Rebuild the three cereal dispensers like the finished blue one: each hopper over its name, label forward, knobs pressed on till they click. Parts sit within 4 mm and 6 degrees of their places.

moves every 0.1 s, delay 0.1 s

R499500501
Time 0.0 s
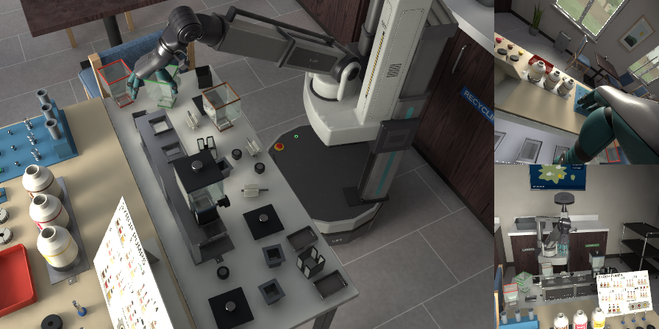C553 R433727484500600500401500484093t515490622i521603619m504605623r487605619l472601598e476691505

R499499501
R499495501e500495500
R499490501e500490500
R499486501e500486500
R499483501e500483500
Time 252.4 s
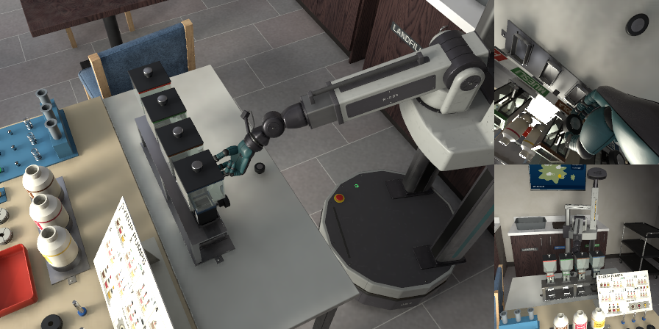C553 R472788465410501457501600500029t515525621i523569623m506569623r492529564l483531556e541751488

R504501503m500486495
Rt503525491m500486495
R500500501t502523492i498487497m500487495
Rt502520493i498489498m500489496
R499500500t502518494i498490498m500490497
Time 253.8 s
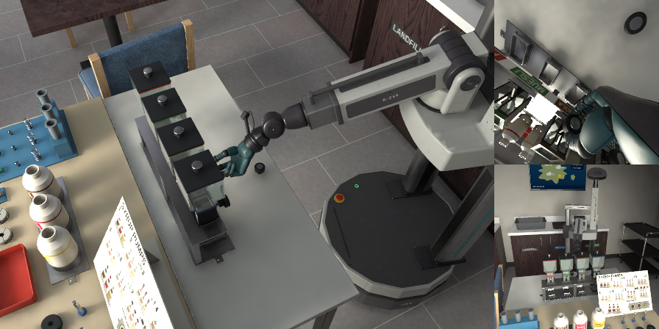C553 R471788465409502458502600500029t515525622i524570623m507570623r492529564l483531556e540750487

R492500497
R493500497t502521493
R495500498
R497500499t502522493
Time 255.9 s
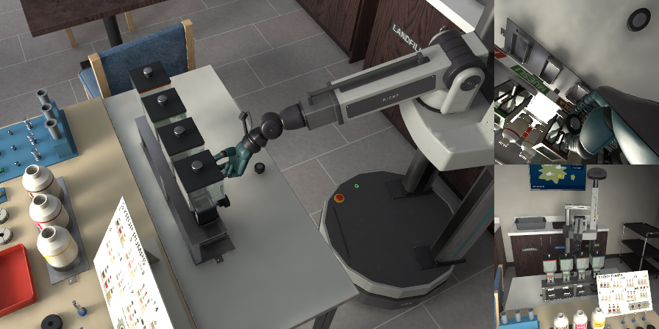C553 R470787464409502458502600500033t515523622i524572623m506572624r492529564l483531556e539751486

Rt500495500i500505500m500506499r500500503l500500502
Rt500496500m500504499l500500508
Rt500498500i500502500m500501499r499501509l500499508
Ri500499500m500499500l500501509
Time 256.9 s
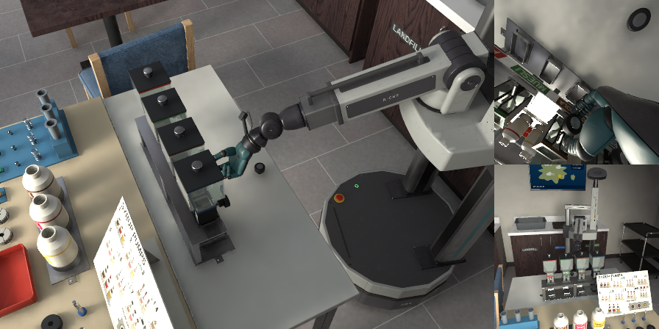C553 R470788464409502458502600500041t515519622i524576623m506576623r491531577l482532568e539750486

R520501511502498496500t500499500i500502500m500501500r500500501
R524507515507494487500t500496500i500503500m500503500
R523513517512491477500i500503500
R522517518516490473500
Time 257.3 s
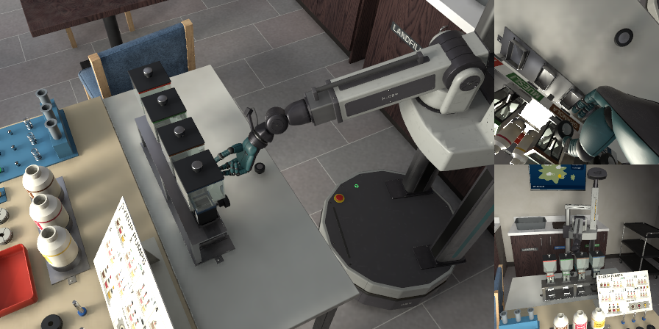C553 R479790469414518453516598509048t515516622i524579623m506579623r491531578l482532570e541745491

R522519518518490472500
R523519518519489472500
R523517517520489472500
R522516516522489473500
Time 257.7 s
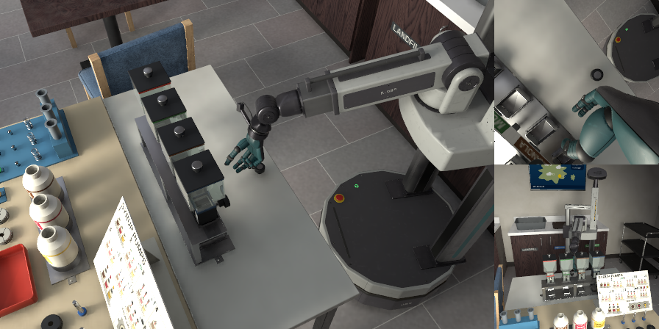C553 R490799476437561451548579537051t515514622i524581623m506580623r491531578l482532570e532741490

R521516516523489474500
R521516517524489475500
R521516518525489476500
R520516518525489478500
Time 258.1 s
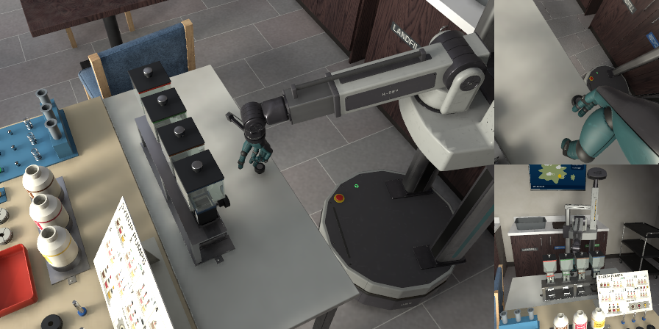C553 R501807484472591470562541567051t515514622i524581623m506580623r491531578l482532570e523745481

R517515516523490481500
R511515511518493486500
R506515507512496491500
R502509503506498495500
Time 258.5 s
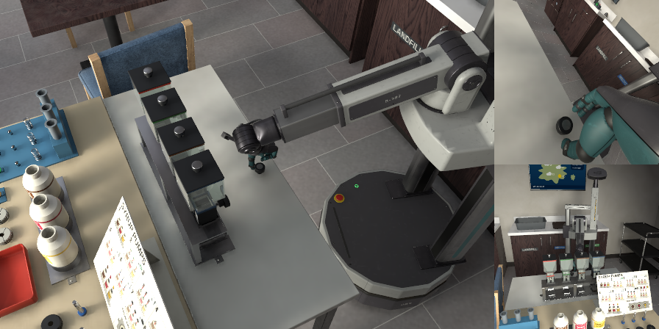C553 R508813490496600494558507581051t515514622i524581623m506580623r491531578l482532570e520753474

R500503501503499498500
hold
hold
R499509501499500501500
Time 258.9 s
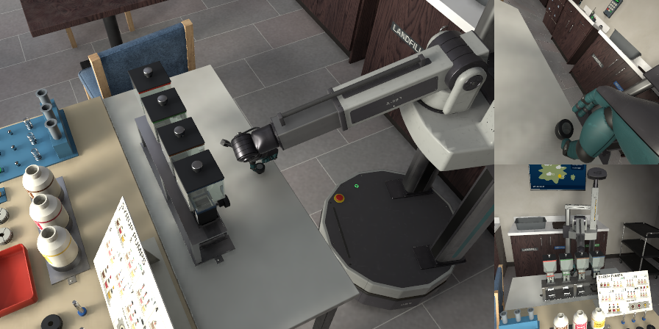C553 R509815491500600500557499582051t515514622i524581623m506580623r491531578l482532570e519757472

R499517501t500503500i500498500m500498500
R499518500t500504500
R499515500t501516497i499492499m500492498r500500497l501500498
R499509500t500501500i500498500m500498500r500500499l500500501
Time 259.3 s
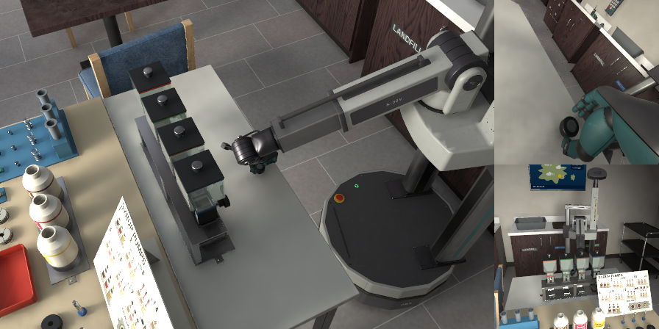C553 R509821491500600500557501582046t515518622i524579623m506579623r491531578l482532570e518763472

Rt500507499i500495500m500495499r500500498l501500500
Rt499494501i500502500m500502501r500500501l500500502
Rt500497500i500499500m500500501
Rt500500501i500497500m500497501
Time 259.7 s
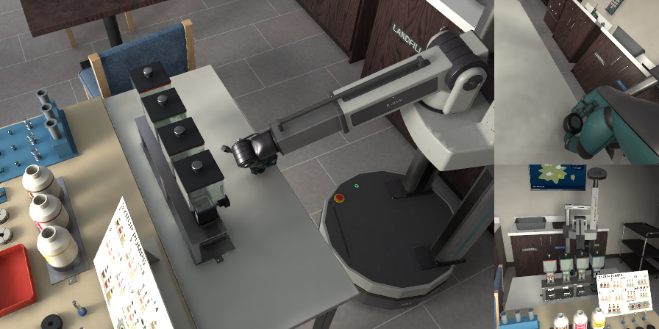C553 R509823491500600500557501582038t515522621i524575623m506575623r491531578l482532570e518764472

Rt500504500m500495500
Ri500496500m500494499
Rt500504500i500496500m500496500
Rt500507499i500498500m500496499r500500499
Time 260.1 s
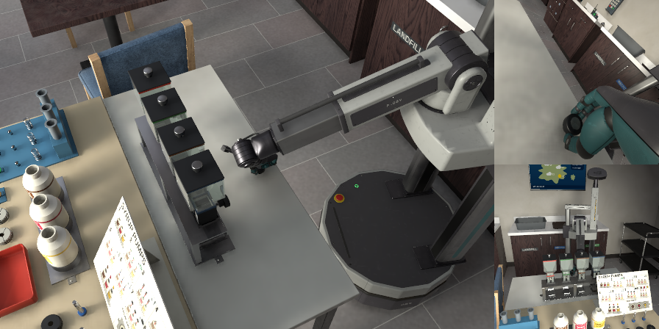C553 R509823491500600499557501582032t515523622i524571623m506570623r491531579l482532571e518764472

Rt502524492i499490498m500488496r500499496l501500497
Rt505538482i498481495m499481491l502499496
Rt505537482i498481495m499480491r500499496
Rt504535484i497480495m499480492r500499496l502500496
Rt503533486i497481496m500481493r500499496l502499496
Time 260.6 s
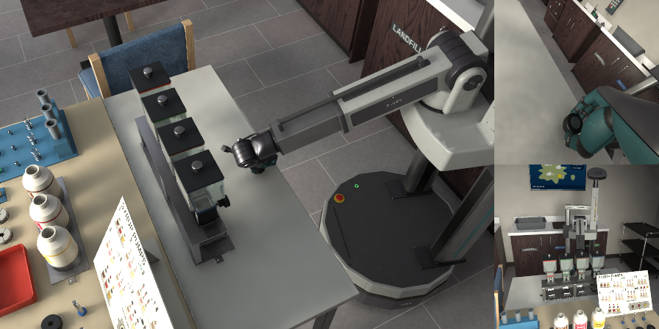C553 R509823491500600499557501582028t516527621i524570623m506569623r492530575l483531566e518764472

Rt503529488i498483496m500483494r500499496l501499496
Rt502524491i498487497m500486495r500499496l501499496
R499499501t501517495i498491498m500490497r500499496
R498492501497501502500t500511497i499494499m500493498r500499496l500500497
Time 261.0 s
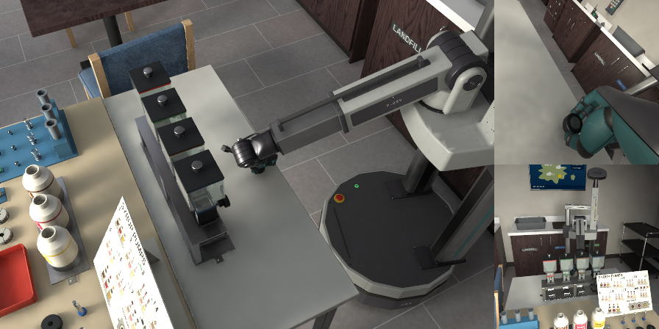C553 R509823491500600500557501582029t516526622i524570623m506570623r492529570l484530561e518763472

R496483501493503505500t500510497i499495499m500494498r500499496
R488480502486506510500r500500496l500501499
R479481503480509515500t501515496i499492499m500492498l500501499
R473481504477510519500t502522493i499488498m500488496r500500497
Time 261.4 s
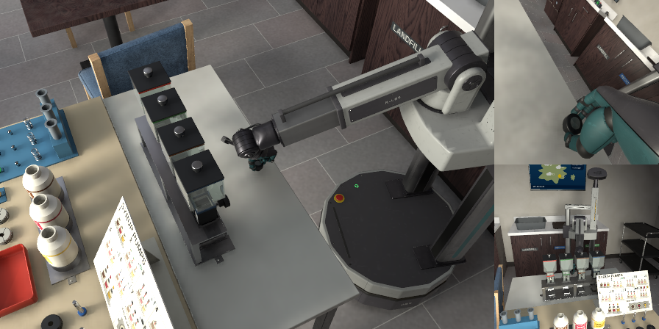C553 R505816491488598485561519577030t515525622i524571623m506570623r492528567l483530558e520752482

R470481504476510521500t502528490i498485497m499485495r500500497
R468479505477511522500t502526490i498486497
R467478506477511523500t502524491i498487497m500487495r500501498
R466478506478511525500t502522492i498488497
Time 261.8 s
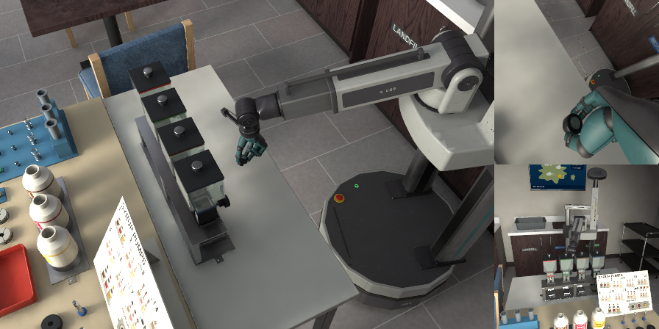C553 R491807491456580459559560554029t515526622i524570623m506569623r492528565l483531557e523744498

R466478507479511526500t502521493i498489498m500489496l501500500
R466477507480511527500t501520493i498490498
R465477508481511527500
R466479509483511528500t501519494i499490498m500490497
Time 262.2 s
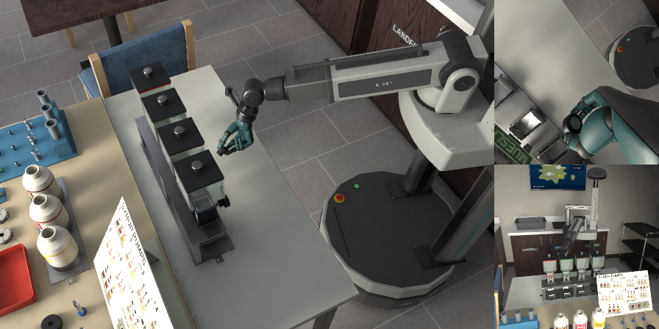C553 R475796493425543450537590523029t515525622i523570623m506569623r492529564l483531557e529744510

R468482508485511527500
R474487505489509521500
R480494501493506514500
R489498500
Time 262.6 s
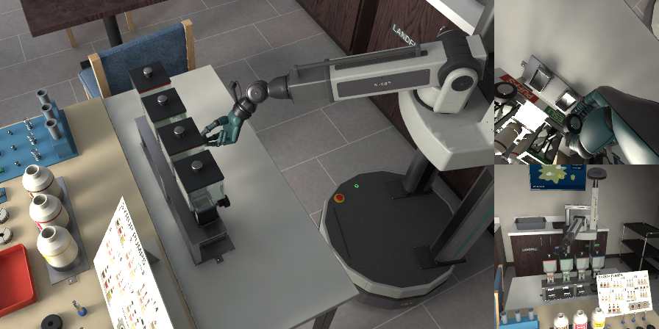C553 R462788496410506457507600501029t515525622i524570623m506569623r492529564l483531556e530750512

R496500500
R499501500500500501500
hold
hold
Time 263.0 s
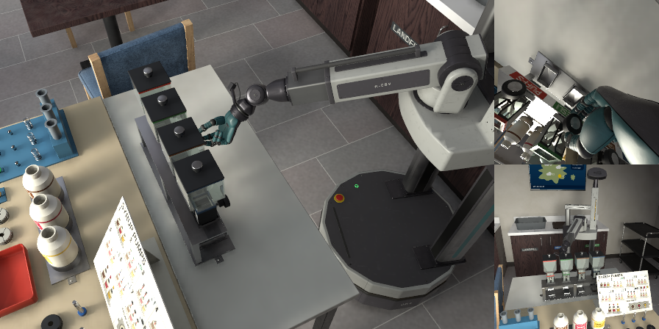C553 R460788496409502458502600500029t515525622i524570623m506569623r492529564l483531556e530751512

hold
hold
hold
R499500500
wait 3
R496501498500499500500
R492502496499498501500
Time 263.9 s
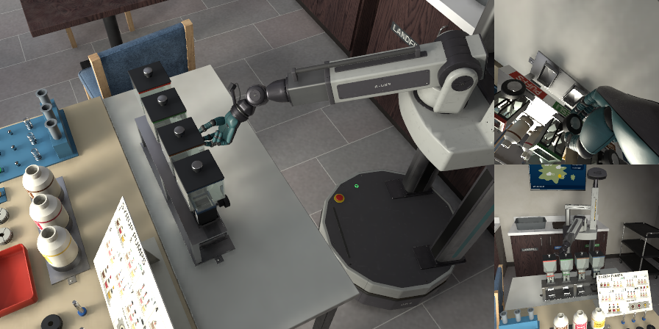C553 R460788496409502458502600500029t515525622i524570623m506569623r492529564l483531556e530751512

R491501495
R492500496
hold
hold
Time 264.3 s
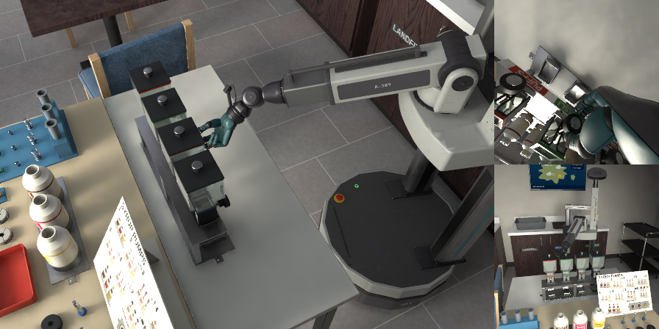C553 R457788493410501456501600499029t515525622i524570623m506569623r492529564l483531556e526752511

hold
hold
R496501499
R493501498
R492500497
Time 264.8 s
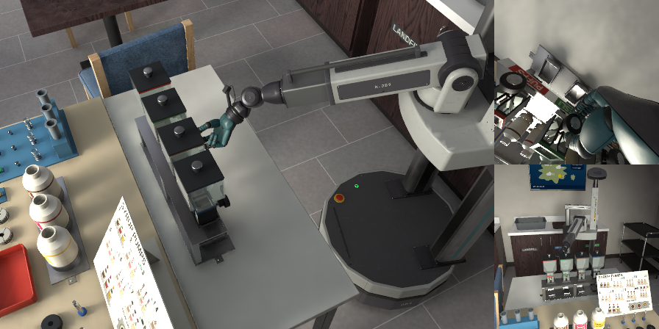C553 R456788493410501456501600499029t515525622i524570623m506569623r492529564l483531556e525752511

R492500497
hold
Rt502520494i498489498m500489496
R499501499t502523493i498488498m500488496
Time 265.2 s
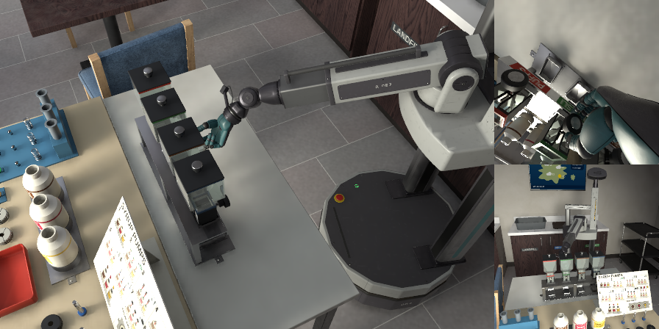C553 R454788493410501456501600499029t515525622i524570623m506569623r492529564l483531556e524752511

R502500501t502523492
R503500502
R505500503t502522493
Rt502520494i498489498m500489496
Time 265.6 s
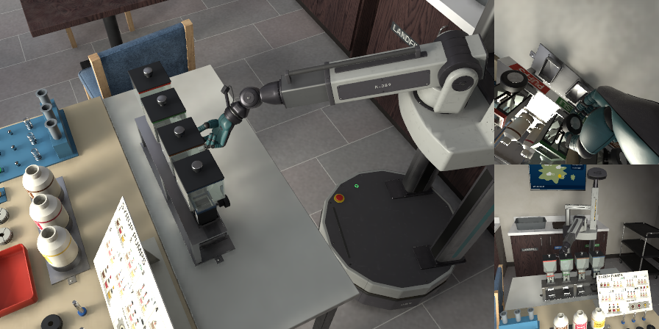C553 R456788493410501456501600499029t515525622i524570623m506569623r492529564l483531556e525752511

Rt501518494i499490498m500490496
Rt501516495i499491498m500491497
Rt501515496i499492498m500492497
Rt501514496
R499500500t501516495i498491498m500491497
R497500499t501514496i499493499m500493498
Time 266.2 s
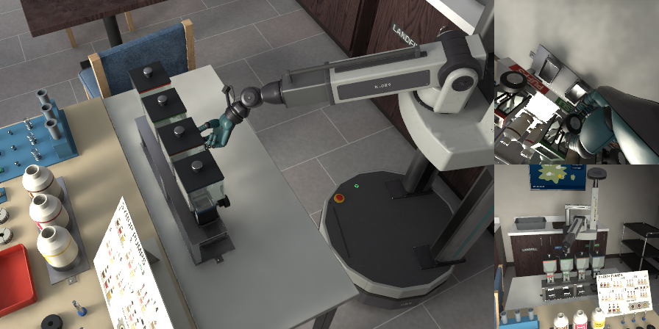C553 R456788493410501456501600499030t515525622i524570623m506570623r492529564l483531556e525752511

R497500499t500505499i500498500m500498499
R498501500t500499500i501500500m500501500r500500501
Ri500501500r500500499
Rt500499500m500501500r500500499
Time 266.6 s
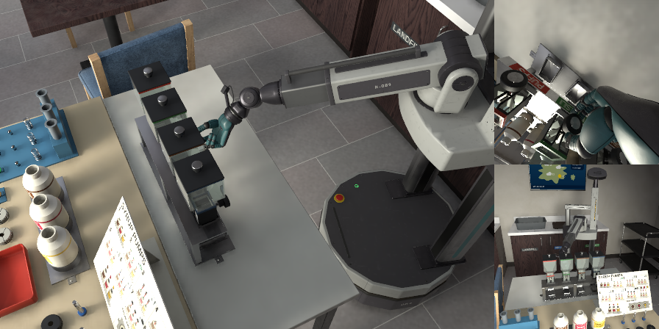C553 R455788493410501456501600499032t515523622i525571623m506571623r493529565l483531557e525752511

Ri499501500m500501500r500500499
Rt500497500i500503500m500503500
Rt500496500i500504500m500504500
Ri500503500
Ri500501500m500502500r499501504l499501504
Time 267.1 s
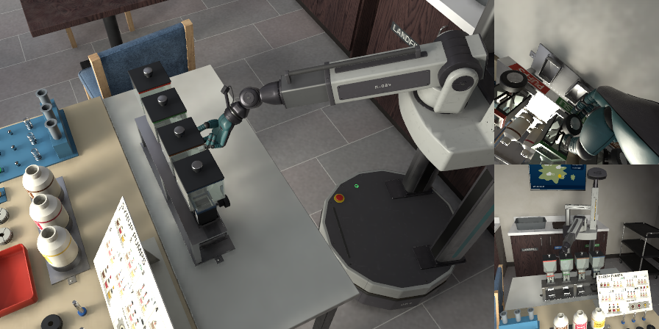C553 R455788493410501456501600499038t515521622i524575623m506574623r493529564l483531557e525752511

Rr499501506l499500505
Rl499501509
Rt500501500r500500506l500500505
Rr500500505l501500506
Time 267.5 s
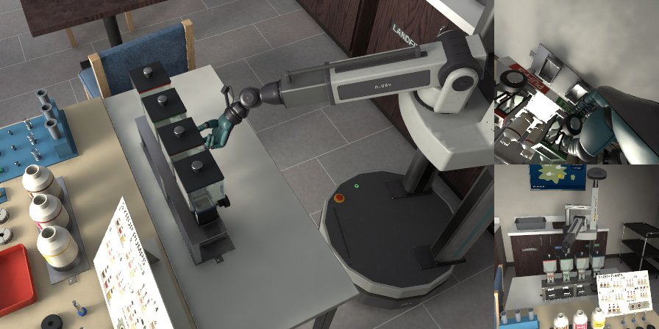C553 R455788493410501456501600499042t515519622i524576623m506576623r492530571l482531563e525752511

Rr500500504l500501505
R501500501t500498500i500501500m500502500r499501503l500501505
R509500505t500497500i500503500m500503500r499501502l500501502
R520500510t500498500i500501500m500501500r500501502l500501502
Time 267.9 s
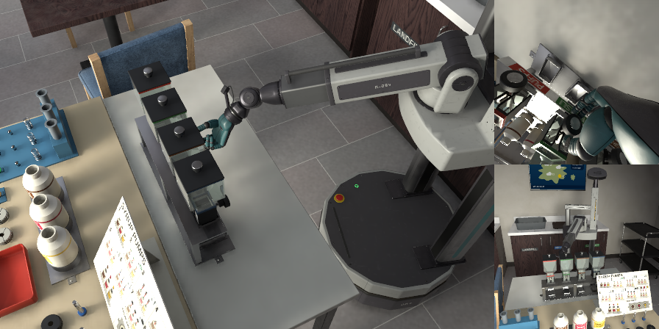C553 R455788493410501456501600499041t515519622i524576623m506576623r492530576l482532569e525752511

R530498515t500497500i500503500m500503500r500501501
R536496518
R538495519
R536496518
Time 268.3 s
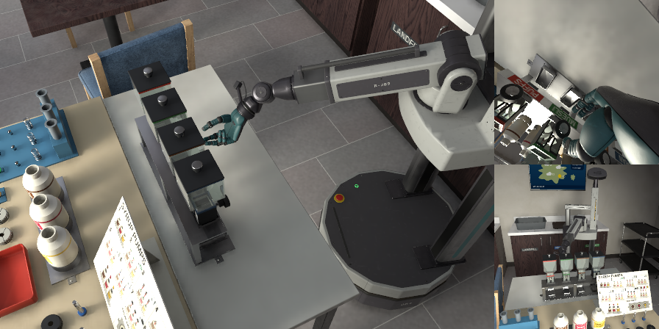C553 R467787499410501456501600499048t515516622i524579623m506580623r491531578l482532570e537751516

R530497515
R521498510
R510499506
R502500502
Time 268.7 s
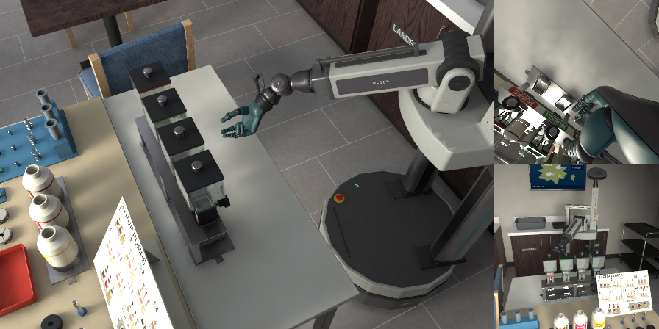C553 R481785505410501456501600499049t515515622i524580623m506580623r491531578l482532570e551749521

hold
hold
hold
hold
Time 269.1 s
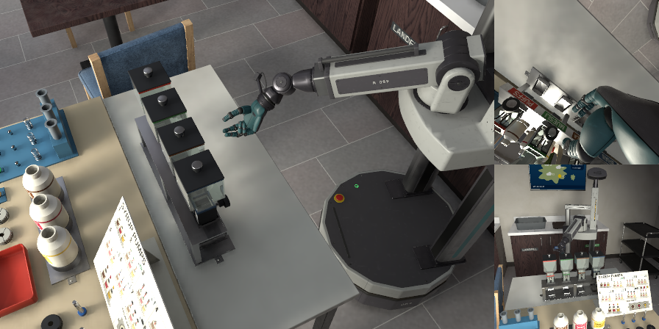C553 R482785506410501456501600499049t515515622i524580623m506580623r491531578l482532570e550749521

hold
hold
hold
hold
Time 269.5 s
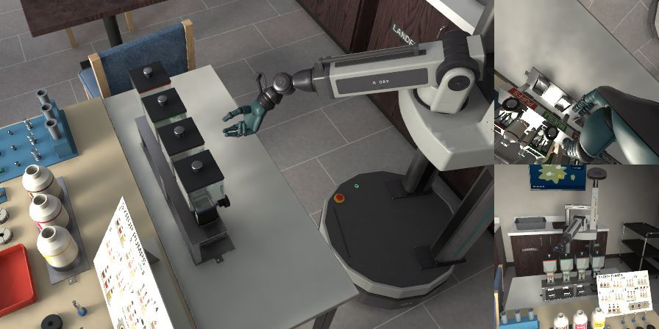C553 R482785506410501456501600499049t515515622i524580623m506580623r491531578l482532570e550749521

done
